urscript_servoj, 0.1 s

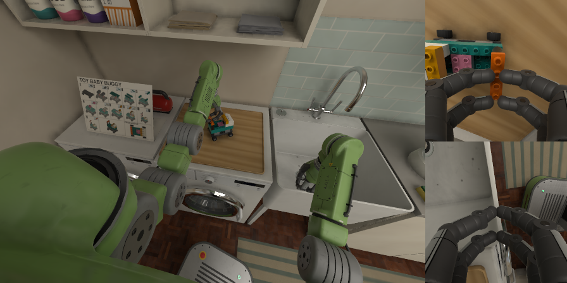R joints -1 -10 78 46 119 149 -68, 509 -181 68, 0 0 -100, -99 -13 0, 0, tips 18 -5 146, 18 8 146, -18 7 146, -18 -6 146. L joints 11 41 40 29 123 143 69, 645 316 127, 0 1 -100, -72 69 1, 4, tips 18 10 131, 18 -9 131, -18 -10 131, -18 10 131. Torso joints 689. Base. Camera 93 44 682, 58 27 -77, 43 -90 1
servoj([-0.0190, -0.1776, 1.3540, 0.7980, 2.0787, 2.6089, -1.1832]) # right
rq_move(255) # right
set_thumb([0.018, -0.005, 0.146]) # right
set_index([0.018, 0.008, 0.146]) # right
set_middle([-0.018, 0.007, 0.146]) # right
set_ring([-0.018, -0.006, 0.146]) # right
servoj([0.1859, 0.7118, 0.6971, 0.5130, 2.1494, 2.4891, 1.2101]) # left
rq_move(247) # left
set_thumb([0.018, 0.010, 0.131]) # left
set_index([0.018, -0.009, 0.131]) # left
set_middle([-0.018, -0.010, 0.131]) # left
set_ring([-0.018, 0.010, 0.131]) # left
set_torso([0.689])
set_base([0.000, 0.000, 0.0000])

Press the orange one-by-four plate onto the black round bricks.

servoj([-0.0189, -0.1787, 1.3551, 0.7983, 2.0783, 2.6095, -1.1837]) # right
set_thumb([0.018, -0.003, 0.145]) # right
set_index([0.018, 0.004, 0.145]) # right
set_middle([-0.018, 0.003, 0.144]) # right
set_ring([-0.018, -0.003, 0.144]) # right
servoj([0.1862, 0.7102, 0.6960, 0.5147, 2.1499, 2.4871, 1.2111]) # left
rq_move(242) # left
set_thumb([0.018, 0.013, 0.131]) # left
set_index([0.018, -0.010, 0.131]) # left
set_middle([-0.018, -0.011, 0.131]) # left
set_ring([-0.018, 0.011, 0.131]) # left
set_base([0.000, 0.000, 0.0002])
